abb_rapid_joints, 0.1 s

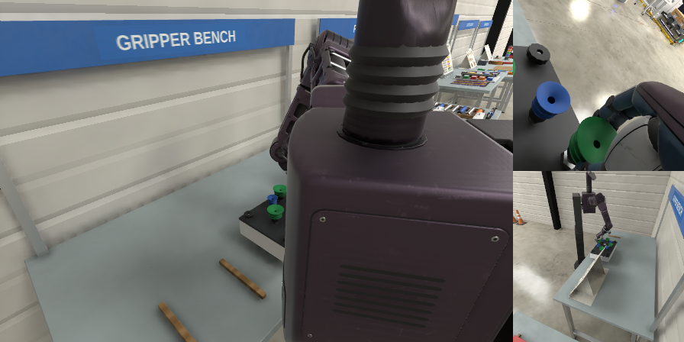R joints -2 112 -63 115 -83 60 7, 95 -477 154, 0 0 -100, -100 2 0, 27, tips 12 18 104, 20 58 105, 5 58 105, -8 36 47, -19 35 43. Torso joints 792. Base. Camera 101 228 635, 20 -86 -47, -98 -22 -3
MoveAbsJ [-1.7,111.6,-62.9,114.7,-82.7,60.1,6.5], vmax, fine, tool0;
g_MoveTo 27.2;
Set_thumb [12.4,18.3,104.0];
Set_index [20.5,58.0,104.9];
Set_middle [4.7,58.2,104.6];
Set_ring [-8.3,36.2,47.1];
Set_little [-18.5,34.7,42.7];
Set_torso [792.2];
Set_base [0.0,0.0,0.0];

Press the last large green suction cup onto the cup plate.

MoveAbsJ [-2.0,110.4,-62.7,114.0,-83.5,60.0,7.1], vmax, fine, tool0;
g_MoveTo 13.5;
Set_thumb [13.8,35.2,99.8];
Set_index [19.5,49.9,102.9];
Set_middle [4.5,49.9,101.8];
Set_ring [-8.5,35.5,47.0];
Set_little [-18.3,34.7,42.6];
Set_base [0.1,0.0,0.0];
